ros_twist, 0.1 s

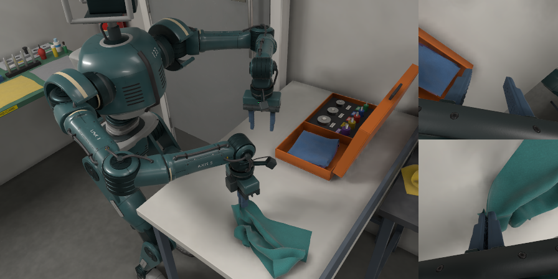R 511 -60 76, 0 0 -100, 89 -46 0, 3. L 440 170 180, 0 1 -100, -93 -36 0, 52. Base. Camera 912 -644 879, -51 59 -62, 80 60 -9

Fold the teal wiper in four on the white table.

right_twist: {linear: {x: -0.104, y: 0.025, z: 0.031}, angular: {x: 0.00, y: 0.02, z: 0.32}}
right_gripper: {position: 0.005}
left_twist: {linear: {x: 0.000, y: 0.000, z: 0.000}, angular: {x: 0.00, y: 0.00, z: 0.00}}
left_gripper: {position: 0.052}
cmd_vel: {linear: {x: 0.000, y: 0.000}, angular: {z: 0.00}}
